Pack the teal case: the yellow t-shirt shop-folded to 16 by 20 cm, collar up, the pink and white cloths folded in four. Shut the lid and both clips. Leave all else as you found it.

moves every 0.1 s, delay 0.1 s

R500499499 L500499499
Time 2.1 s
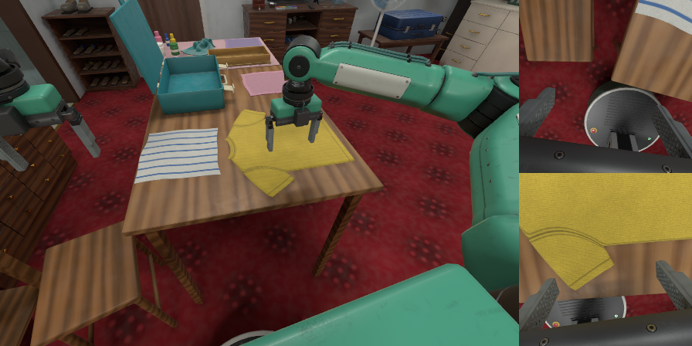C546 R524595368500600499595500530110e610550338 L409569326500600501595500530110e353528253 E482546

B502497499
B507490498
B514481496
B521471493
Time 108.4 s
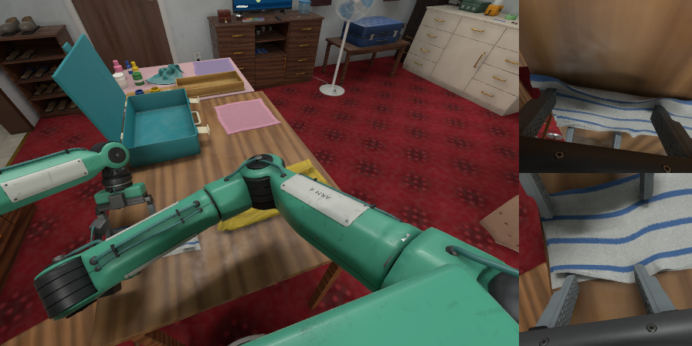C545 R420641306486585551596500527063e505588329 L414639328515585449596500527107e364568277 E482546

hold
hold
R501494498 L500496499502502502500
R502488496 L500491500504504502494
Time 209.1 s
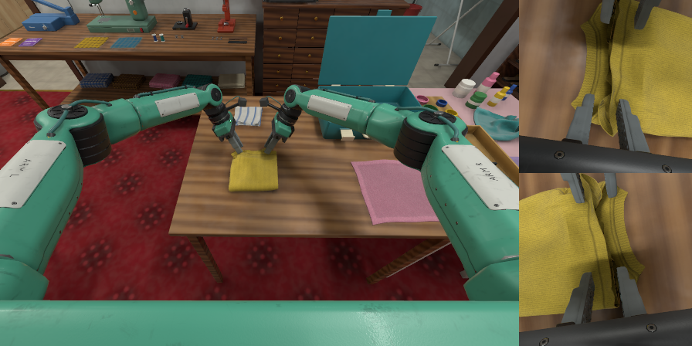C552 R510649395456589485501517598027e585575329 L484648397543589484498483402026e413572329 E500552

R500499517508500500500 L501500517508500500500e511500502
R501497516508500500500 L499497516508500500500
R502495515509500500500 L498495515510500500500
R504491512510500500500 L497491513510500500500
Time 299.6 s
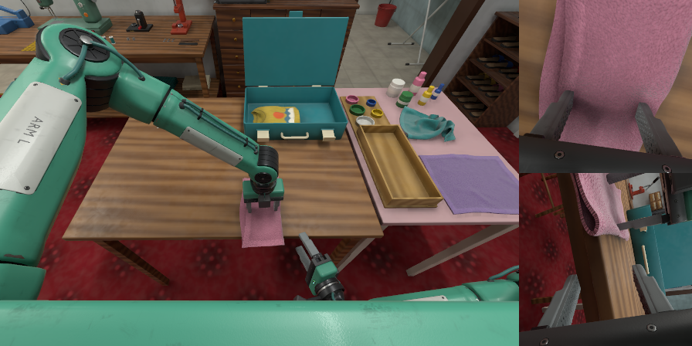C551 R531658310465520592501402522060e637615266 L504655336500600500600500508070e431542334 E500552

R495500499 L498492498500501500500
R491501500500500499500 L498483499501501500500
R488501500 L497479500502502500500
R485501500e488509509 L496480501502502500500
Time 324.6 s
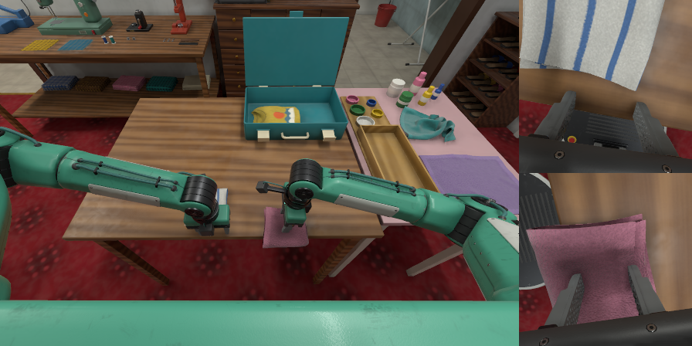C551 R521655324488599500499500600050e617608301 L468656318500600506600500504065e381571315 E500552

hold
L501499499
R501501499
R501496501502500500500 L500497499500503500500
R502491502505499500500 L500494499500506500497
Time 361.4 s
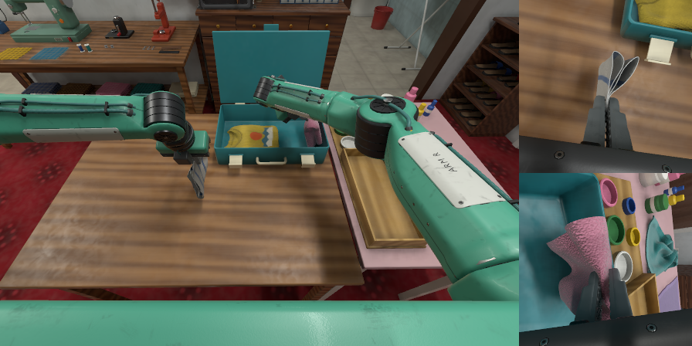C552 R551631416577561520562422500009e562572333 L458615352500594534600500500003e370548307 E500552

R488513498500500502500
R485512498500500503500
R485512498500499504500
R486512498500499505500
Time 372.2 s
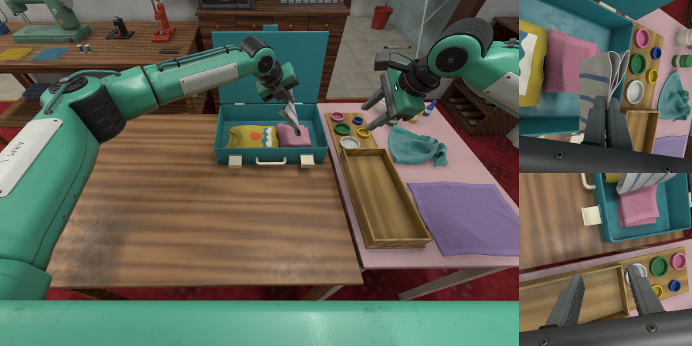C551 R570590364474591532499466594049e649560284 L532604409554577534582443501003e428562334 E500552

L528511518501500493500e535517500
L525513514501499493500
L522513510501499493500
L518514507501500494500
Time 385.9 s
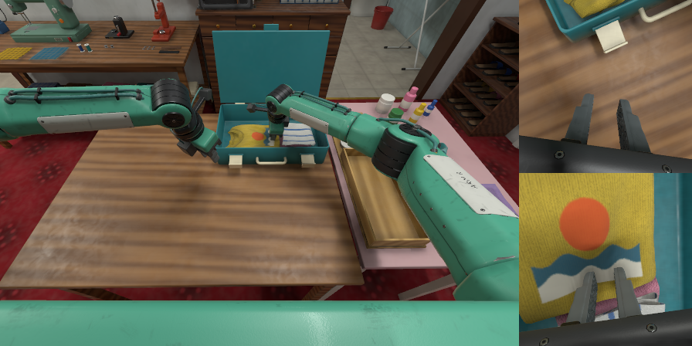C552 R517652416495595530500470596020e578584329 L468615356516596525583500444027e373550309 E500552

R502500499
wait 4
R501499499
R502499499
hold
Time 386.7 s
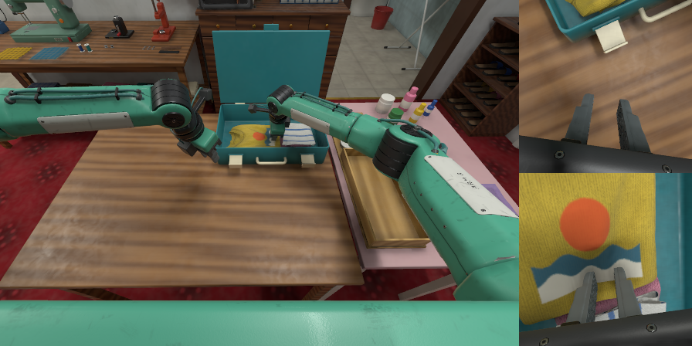C552 R517652416495595530500470596020e578584329 L468615356516596525583500444027e373550309 E500552

hold
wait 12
R500491498
R500483497
R500477496
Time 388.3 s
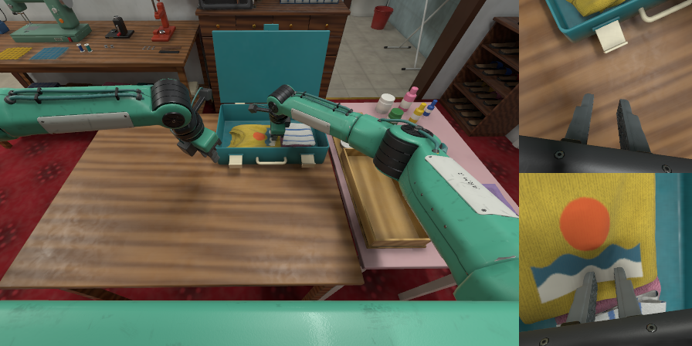C552 R517649416495595530500470595020e579582329 L468615356516596525583500444027e373550309 E500552

R500475497501499500504
R499471499502499501500
R499467502503499502508
R499463505504499503500e505484503
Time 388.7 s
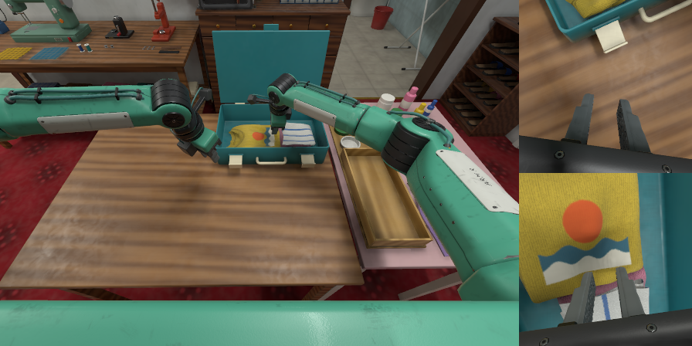C552 R516637416493594532499468595031e583578330 L468615356516596525583500444027e373550309 E500552

R500461506505499503507e506482503
R499458509506499503500
R499458510506499503506
R499456512508498504500
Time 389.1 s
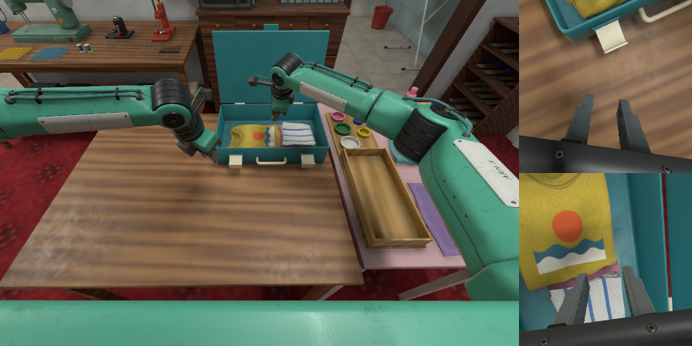C552 R516620420489591539499460592044e586570330 L468615356516596525583500444027e373550309 E500552

R499454513510498504506
R499454514510497505500
R499454515510497505506e503484501
R499456517511498504500e501483501
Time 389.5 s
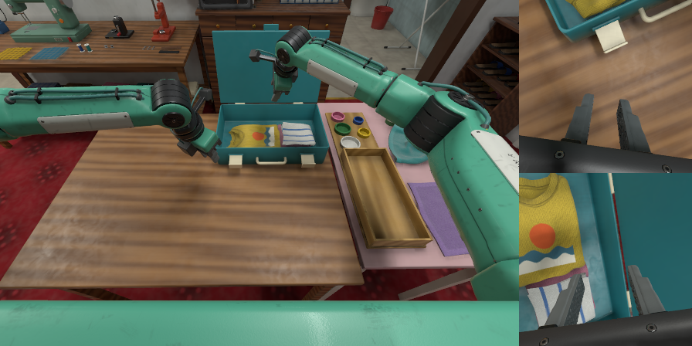C552 R515603426482585550499449586056e589564331 L468615356516596525583500444027e373550309 E500552

R499457517511498504505
R499460517510497504500
R500463518509497504500
R499468519508498503500
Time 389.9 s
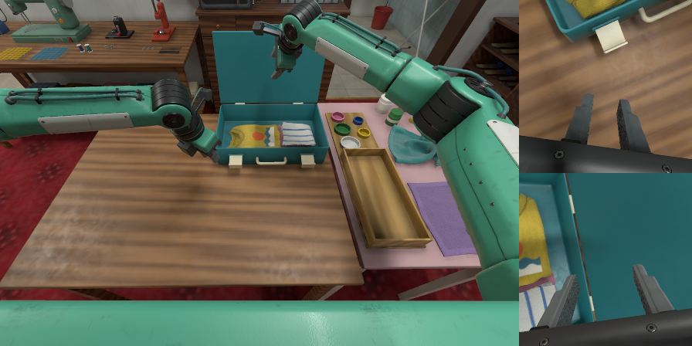C552 R514585434475575561499436577061e589558331 L468615356516596525583500444027e373550309 E500552

R498472518507499502504
R498476518506499502500
R499479517505499502500
R499483515504499501500
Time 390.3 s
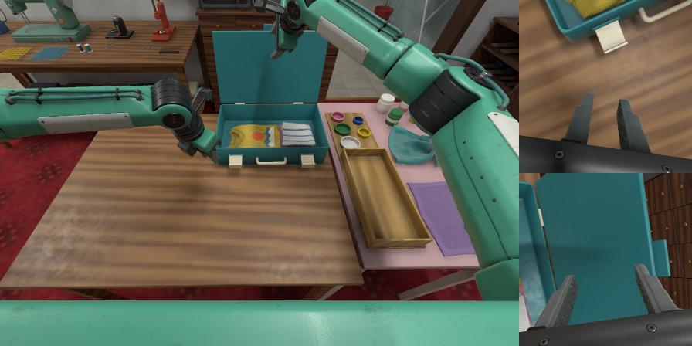C552 R514574442472568568500429571065e583555332 L468615356516596525583500444027e373550309 E500552

R499486512503499501500
R500492506
R500496501
R501499499501500500500
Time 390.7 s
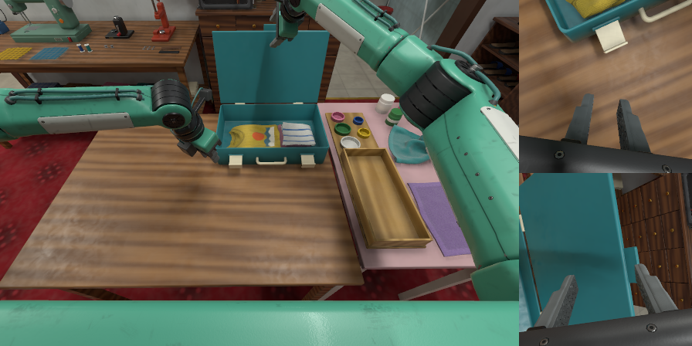C552 R513570447470566569499427569065e580553333 L468615356516596525583500444027e373550309 E500552

R501499498
hold
R501499499500500500505
R501500502
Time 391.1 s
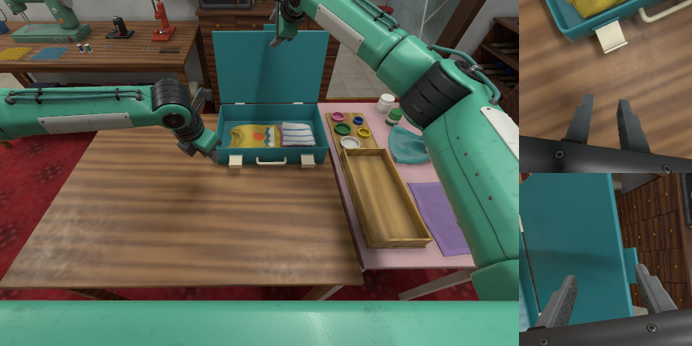C552 R513570447470565570499427568070e580554333 L468615356516596525583500444027e373550309 E500552

R500500505
R500501508
R500503510
R500506512
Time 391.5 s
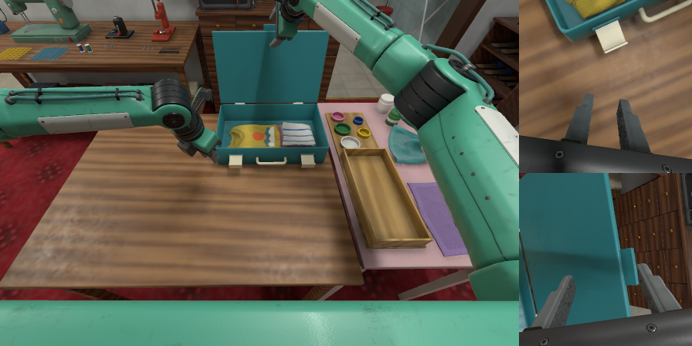C552 R513570450470565570499427568070e575553333 L468615356516596525583500444027e373550309 E500552

R500508512500500500503
R501511512
R501512511
R500511508
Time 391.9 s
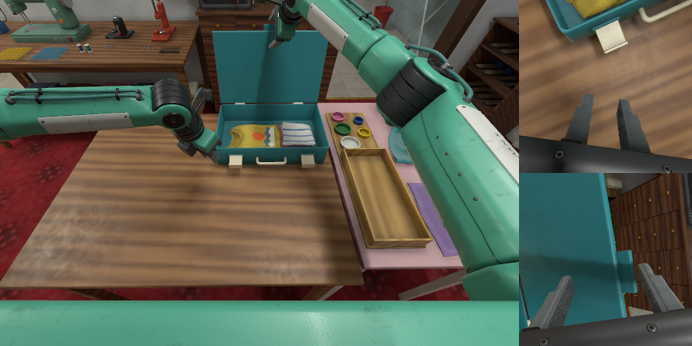C552 R513575457470565569499427568073e566554334 L468615355516596525583500444027e373550309 E500552

R501508506500500500494
R501505502
R501505498500501500489
R501502496
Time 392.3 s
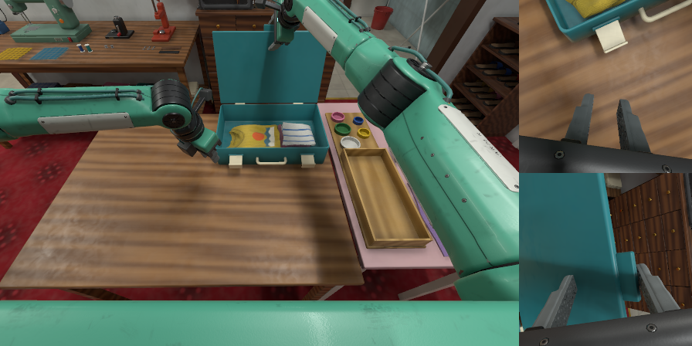C551 R513576460470564570499426567061e562553334 L468615356516595525583500444027e373550310 E500552

R501503495498500500494
R501501492
R501501487498500500493
R501499482 L501499499
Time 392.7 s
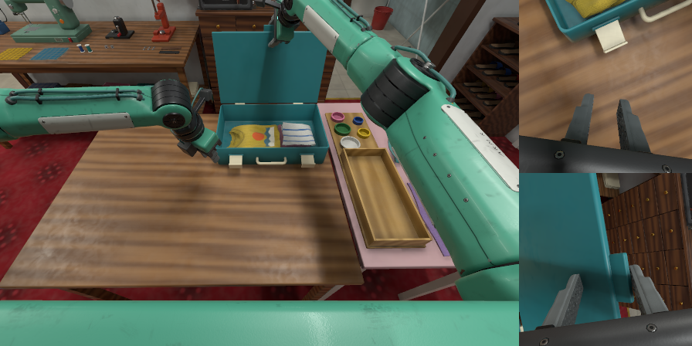C551 R513575458470564570500426567049e567554334 L468615356516596525583500444027e373550310 E500552

R501500481499500500494e523503499
R501500482
R501501483498500500496
R501501484
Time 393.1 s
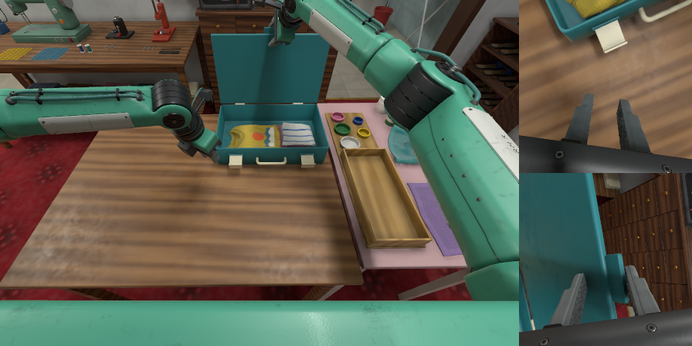C551 R513574451470564570499426567041e577555333 L468615356516595525583500444027e373550310 E500552

R501501487
R501501492
hold
hold
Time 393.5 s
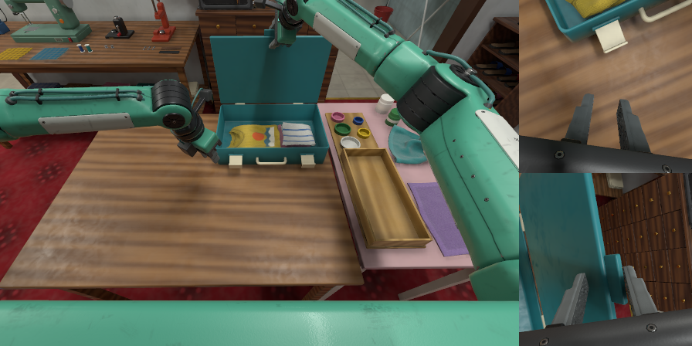C551 R513574447470565570499427568040e580555333 L468615356516596525583500444027e373550310 E500552

R501501494
R501502490499500501500
R502501487
R502501486499500500497
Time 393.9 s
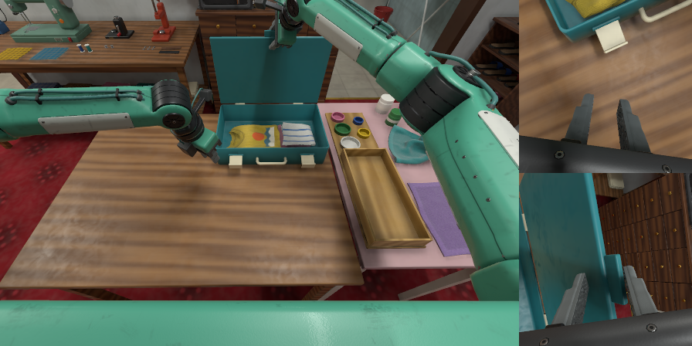C551 R513574445470566569500427569040e583556332 L468615356516596525583500444027e373550309 E500552

R502500485
R501500483500500500497
R501499481
R501499480499500500496e513500496
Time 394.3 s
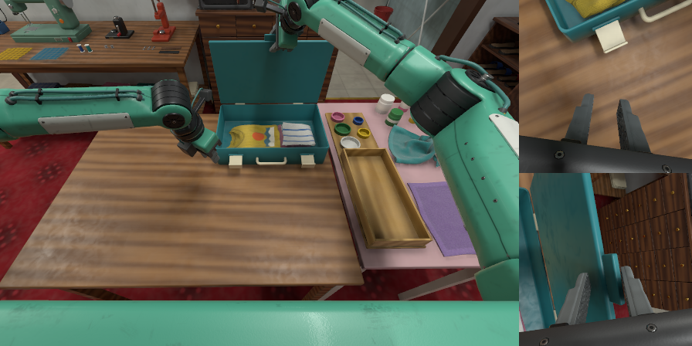C552 R513575439470566569500428569035e589558331 L468615356516596525583500444027e373550309 E500552

R501500479e513499496
R500501477500500500497
R501503475
R501504475499500500497
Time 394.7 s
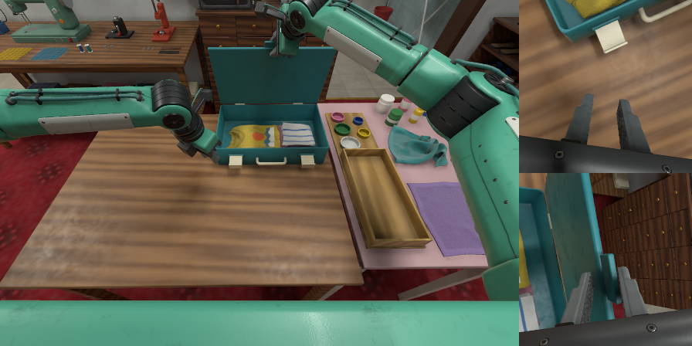C552 R513576430470566569500428569028e596558329 L468615356516596525583500444027e373550309 E500552

R501505474
R500507473500500500497
R500510472
R501511472499499500500
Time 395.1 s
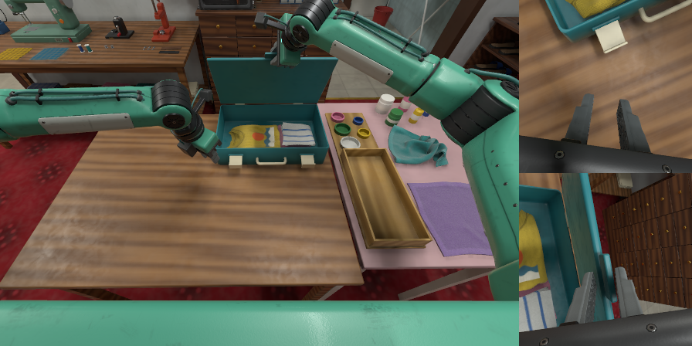C552 R513579418470567568500428570022e603561326 L468615356516596525583500444027e373550309 E500552

R501513473
R501515473499500500495e512507494
R500517473e513508493
R501517474
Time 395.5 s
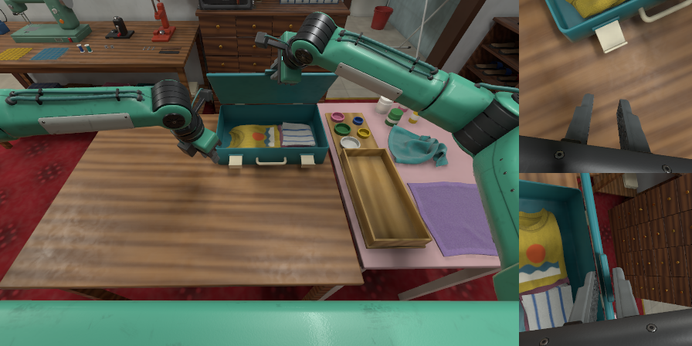C551 R513585407470567567500429571017e609564323 L468615356516596525583500444027e373550309 E500552

R500519475501500500500
R501521476502500500500
R500522478503500500500
R501524479504500500503
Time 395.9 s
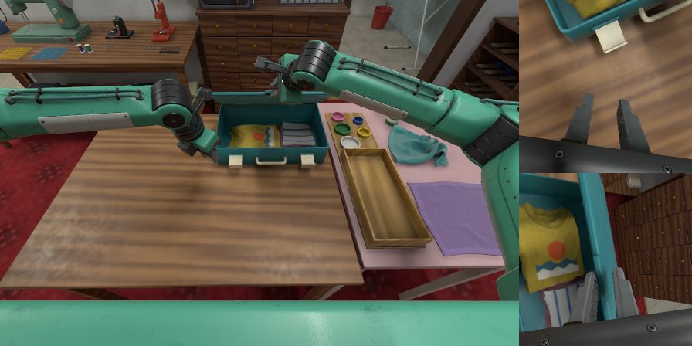C551 R513594397470566569500428569017e613570320 L468615356516596525583500444027e373550309 E500552

R500524481504500501500
R500524482504500501500
R500524484504500500500
R500524486505500500500
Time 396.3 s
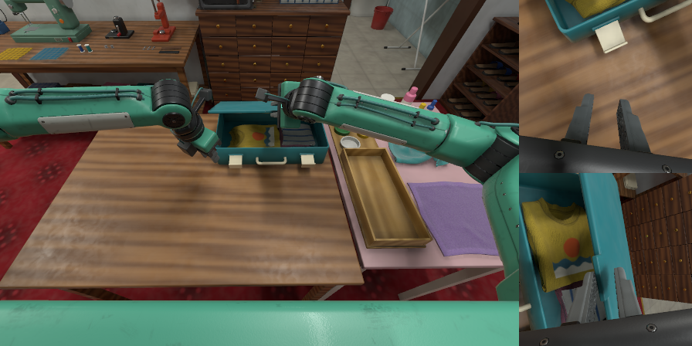C551 R513605389470562573500424565020e616578316 L468615356516596525583500444027e373550310 E500552

R500523488504500500500
R500523489504500500500e502514494
R501522490504500500500e503514493
R501521491503500500503
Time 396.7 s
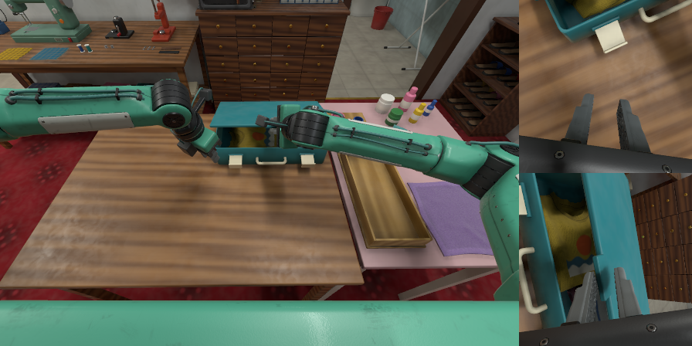C551 R513616384470557576500420560020e618585313 L468615356516596525583500444027e373550310 E500552

R500520493503500500500
R500518495503500500500
R500517496503500500500
R501514496503500500500
